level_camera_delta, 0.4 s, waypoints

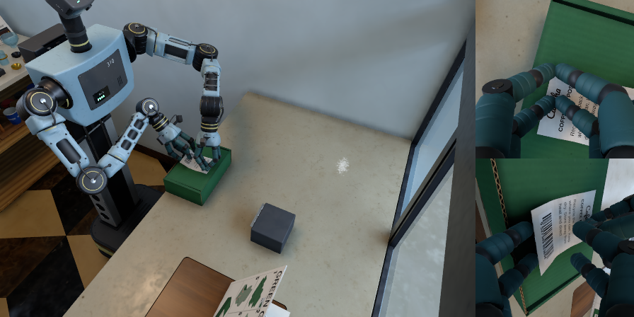R -187 918 876, 58 77 -28, 69 -64 -33, 36, tips 19 -28 131, 19 25 131, -19 25 131, -19 -25 131. L -110 924 824, -8 88 -46, -98 0 18, 0, tips 19 7 130, 19 -6 131, -19 -6 129, -19 7 130. Base. Camera 1024, 0 73 68, 100 0 0

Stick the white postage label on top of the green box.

R497501501502500505498t500502500i500501501m500500500r500500500 L500509500500500501500t500498499i500504499m500503500r500496499 B500500500
